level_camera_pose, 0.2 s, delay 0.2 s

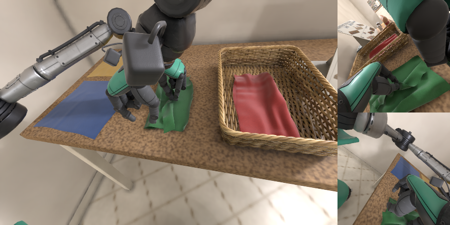R -87 210 184, 1 100 -1, -98 1 22, 18, tips 15 24 124, 15 70 125, 6 43 74, -10 40 66, -22 39 60. L -22 274 317, 1 100 0, -98 1 21, 0, tips 17 -40 126, 20 -53 126, 6 -44 70, -10 -40 62, -21 -39 56. Base. Head 22 28. Camera 1096, -10 74 67, 99 14 0
R478553296501600499402501522018t500500500i500500500m500500500r500500500l500500500 L495569329501600500402501521000t500500500i500500500m500500500r500500500l500500500 B500500500 E500500

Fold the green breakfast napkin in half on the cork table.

R481553295501600499402501522018r500500499 L497567328501600500402501521000t499483494i499516493m500500496r500500497l500499497
